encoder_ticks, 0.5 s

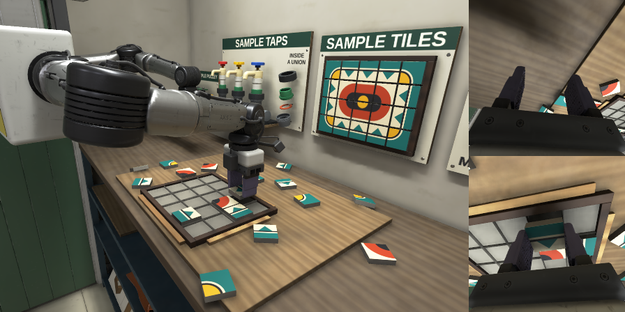R joints 91 106 -103 117 84 -79 22, 288 -565 58, 0 0 -100, -17 -99 0, 47. L joints 99 -3 -102 85 100 -79 86, 461 -133 124, 0 0 -100, 0 -100 0, 60. Torso joints 243. Base. Camera -188 -984 352, 69 65 -32, 69 -72 2
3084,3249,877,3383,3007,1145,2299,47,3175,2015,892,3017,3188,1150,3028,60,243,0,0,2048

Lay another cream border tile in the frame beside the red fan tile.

3071,3241,862,3377,2994,1167,2305,38,3175,2015,892,3017,3188,1150,3028,60,243,0,0,2048
